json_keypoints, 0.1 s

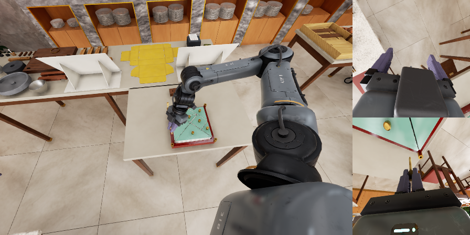R 364 -322 160, 13 35 -93, -94 33 -1, 11. L 774 227 284, 50 0 -87, 0 -100 0, 94. Base. Head -61 58. Camera 193 -60 774, 25 -46 -85, -88 -48 0
{"right": {"points": [348.5, -364.2, 271.9, 378.6, -327.6, 160.6, 349.3, -317.3, 160.4]}, "left": {"points": [713.8, 227.4, 388.0, 773.8, 170.1, 284.2, 773.8, 284.1, 283.9]}, "base": [0.0, 0.0, 0.000], "head": [-1.067, 1.019]}

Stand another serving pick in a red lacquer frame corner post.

{"right": {"points": [334.0, -330.5, 266.6, 352.0, -287.8, 155.5, 332.3, -284.2, 155.5]}, "left": {"points": [713.8, 227.4, 388.0, 773.9, 170.1, 284.3, 773.9, 284.1, 284.0]}, "base": [0.0, -0.1, 0.000]}
